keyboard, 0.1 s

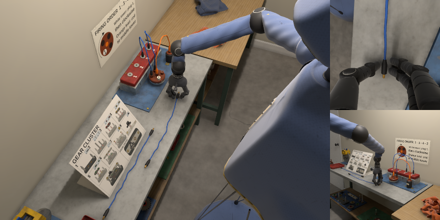R 67 1346 1111, 1 100 0, -96 1 27, 21, tips 0 -23 177, 15 21 178, -15 20 178. Base. Camera 2148, -1 80 60, 100 1 0

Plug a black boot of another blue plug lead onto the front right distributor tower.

> x5 thumb 0 4 0 index 0 -5 -1 middle 0 -5 0
